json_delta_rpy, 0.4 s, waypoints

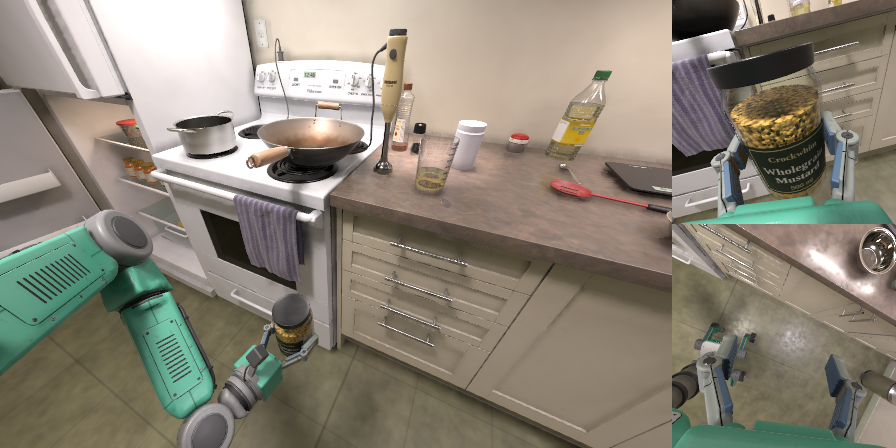R 370 -335 1170, 34 -4 -94, 8 -99 7, 99. L 392 194 755, 96 -26 -9, -26 -97 0, 80. Base. Head 17 36. Camera 127 20 1254, 77 24 -58, 30 -96 -1

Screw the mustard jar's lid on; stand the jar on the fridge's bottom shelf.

{"right": {"rotation": {"roll": 0.2, "pitch": 0.3, "yaw": -0.3}}, "left": {"position": {"x": -1.1, "y": -0.1, "z": 0.9}, "rotation": {"roll": -0.1, "pitch": -0.1, "yaw": 0.0}, "grip": 0.61}, "base": {"forward": 9.3, "left": 83.1, "turn_left": -0.8}, "head": {"pan": 0.2, "tilt": -0.2}}
